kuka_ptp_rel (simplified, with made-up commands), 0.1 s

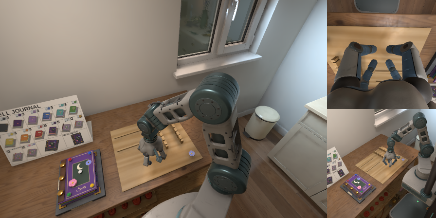R joints 56 -95 16 126 0 38 -10, 396 61 105, 1 0 -100, 65 76 1, 43, tips 0 -31 158, 31 0 157, 0 31 157, -31 0 157. Torso joints 577. Base. Camera 17 135 794, 69 -24 -69, -33 -94 0

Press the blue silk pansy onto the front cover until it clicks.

PTP_REL {A1 2.41, A2 1.59, A3 -1.06, A4 1.70, A5 -0.01, A6 -0.62, A7 -3.99}
